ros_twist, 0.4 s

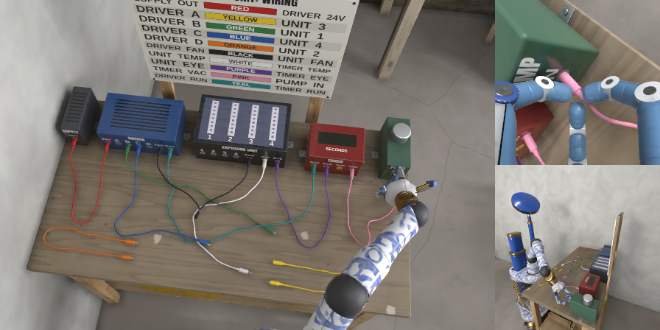R 687 -290 52, 67 1 -74, -74 -1 -67, 13, tips 0 -15 132, 12 7 133, -12 7 133. Base. Camera 44 97 1478, 41 4 -91, 12 -99 0

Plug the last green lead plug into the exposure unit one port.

twist: {linear: {x: -0.068, y: -0.001, z: 0.073}, angular: {x: 0.00, y: 0.00, z: 0.00}}
gripper: {position: 0.020}
thumb: {thumb_x: 0.000, thumb_y: -0.008, thumb_z: -0.001}
index: {index_x: 0.008, index_y: 0.003, index_z: -0.001}
middle: {middle_x: -0.001, middle_y: 0.003, middle_z: 0.001}
cmd_vel: {linear: {x: 0.000, y: 0.000}, angular: {z: 0.000}}
